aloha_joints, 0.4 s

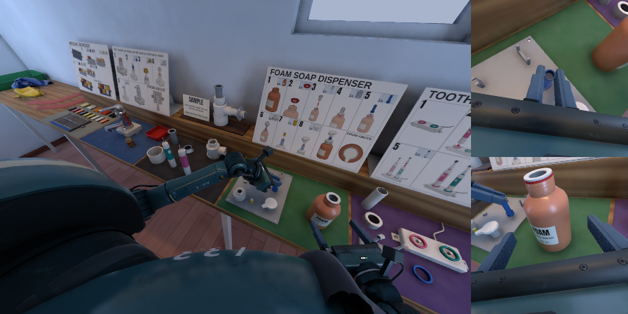R joints -24 22 -12 126 -149 23 -17, 408 -137 79, 85 46 -27, 48 -88 1, 110. L joints 24 31 -40 108 -136 54 -6, 498 60 73, 50 -58 -64, -76 -65 0, 16. Torso joints 438. Base. Camera 103 37 548, 64 32 -69, 45 -89 0
[0.413, 0.543, -0.697, 1.878, -2.373, 0.940, -0.098, 0.15, -0.415, 0.381, -0.207, 2.192, -2.608, 0.405, -0.300, 1.00, 0.438, 0.000, 0.000, 0.000]

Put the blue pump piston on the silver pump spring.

[0.527, 0.512, -0.691, 1.983, -2.345, 1.117, -0.013, 0.00, -0.415, 0.381, -0.207, 2.192, -2.607, 0.405, -0.300, 1.00, 0.438, 0.000, 0.000, 0.000]
